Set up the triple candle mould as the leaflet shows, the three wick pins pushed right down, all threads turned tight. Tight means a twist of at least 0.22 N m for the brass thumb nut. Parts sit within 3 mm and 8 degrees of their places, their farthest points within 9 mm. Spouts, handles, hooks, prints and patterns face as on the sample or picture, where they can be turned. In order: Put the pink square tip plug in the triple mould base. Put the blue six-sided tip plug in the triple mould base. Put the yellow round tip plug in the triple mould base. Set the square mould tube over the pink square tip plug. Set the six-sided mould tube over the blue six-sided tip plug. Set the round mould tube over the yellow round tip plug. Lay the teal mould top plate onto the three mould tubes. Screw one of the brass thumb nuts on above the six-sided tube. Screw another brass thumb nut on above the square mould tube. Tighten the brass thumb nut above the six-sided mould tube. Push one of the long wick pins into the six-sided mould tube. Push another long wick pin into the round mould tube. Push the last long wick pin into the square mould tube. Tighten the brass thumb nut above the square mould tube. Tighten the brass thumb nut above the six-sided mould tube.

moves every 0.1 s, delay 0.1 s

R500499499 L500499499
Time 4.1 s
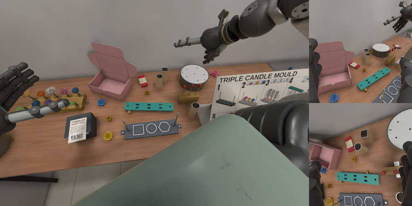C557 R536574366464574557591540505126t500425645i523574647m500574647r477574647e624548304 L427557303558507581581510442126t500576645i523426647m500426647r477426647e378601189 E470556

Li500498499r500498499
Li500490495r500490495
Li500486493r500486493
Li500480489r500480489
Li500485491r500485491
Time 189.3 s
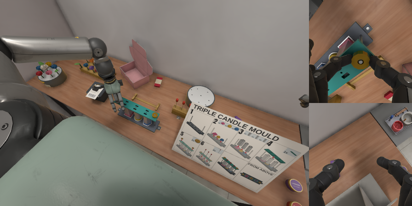C557 R645597308553581526552493415052t500464645i523603629m500534646r477603629e631517224 L443646359500600500496500600023t500522644i523421645m500481646r477416643e384545325 E529556

L501499498501554500500
L500498498501554500500
L500498498501554500500
Re499500502 L500499498501555500500e502496502
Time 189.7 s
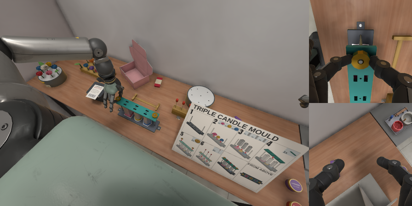C557 R645597308553581526552493415052t500464645i523603629m500534646r477603629e631517224 L443646359500600500570500572023t500522644i523421645m500481646r477416643e384546325 E529556

L500498498500554500500
L500498498500554500500
L500499498500554500500
L500498498501554499500
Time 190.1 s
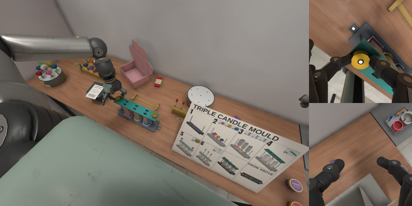C557 R645597308553581526552493415052t500464645i523603629m500534646r477603629e631516224 L443645359499600500600501499023t500522644i523421645m500481646r477416643e384544326 E529556

L500498498501554499500
L500499498501555500500e503497502
L500499498500546500500
L500498498500525500500
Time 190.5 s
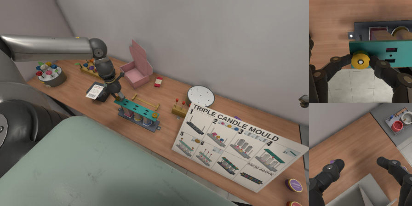C557 R645597308553581526552493415052t500464645i523603629m500534646r477603629e631517224 L443646360500600500572501431023t500522644i523421645m500481646r477416643e384544326 E529556

hold
L500498498500501500500
hold
Lt500481492m500529486
Lt500497499m500506499
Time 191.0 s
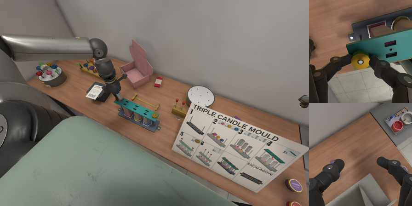C557 R645597308553581526552493415052t500464645i523603629m500534646r477603629e631517224 L443646359499600500567501426023t500522644i523421645m500480646r477416643e384544326 E529556

Lt500501500m500500501
Lm500500499
Lt500501500m500500499
hold
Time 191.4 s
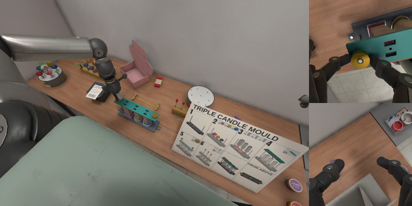C557 R645597308553581526552493415052t500464645i523603629m500534646r477603629e631517224 L443646359499600500567501426029t500524644i523421645m500477646r477416643e384544326 E529556

Lt500504500m500498500
Lt500508500i500489494m500493500r500492495
Li500486492m500492500r500489493
Lt500504500i500486492m500495500r500489492
Li500488492r500491493
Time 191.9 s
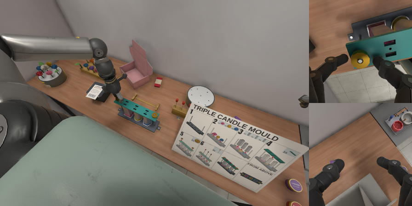C557 R645597308553581526552493415052t500464645i523603629m500534646r477603629e631517225 L443646359499600500567500426042t500531645i523409638m500471647r477407637e384544326 E529556

Li500491493r500492494
L500499499500492500500i500494495r500493494
L500499499500471500500r500495496
L500499499500453500500i500496496
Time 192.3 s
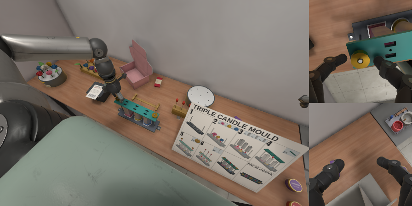C557 R645597308553581526552493415052t500464645i523603629m500534646r477603629e631517224 L443646359499600500580500440042t500531645i523401633m500470647r477399630e384544326 E529556

L500499499500446500500i500496496
Re499500502 L500499499500446500500e502498501
L500499499500445500500i500498498
L500499499500445500500
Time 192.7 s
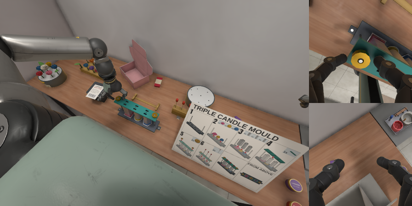C557 R645597308553581526552493415052t500464645i523603629m500534646r477603629e631516224 L443645360500600500599500516042t500531645i523401633m500470647r477397629e384544326 E529556

L499499498499445500500
L500499499500446500500
L500499500500446500500i500495495
L500499499500445500500e501499501
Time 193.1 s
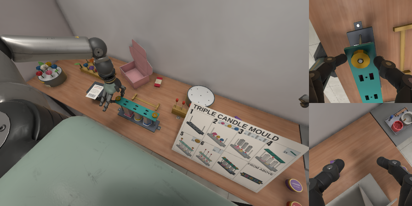C557 R645597308553581526552493415052t500464645i523603629m500534646r477603629e631516224 L443645360500600500556500583042t500531645i523403634m500470647r477397629e384545325 E529556

L500499499500445500500
L500499498499446500500
L500499499499446500500
L500499499500445500500
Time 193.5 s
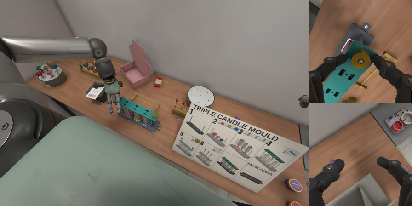C557 R645597308553581526552493415052t500464645i523603629m500534646r477603629e631516225 L443646360500600500478500598042t500531645i523402633m500470647r477397629e384546325 E529556

Re499500502 L499499499500446500500e502498502
Re500504501 L499499499500445500500
L500498499500445500500
L500499498499454500500
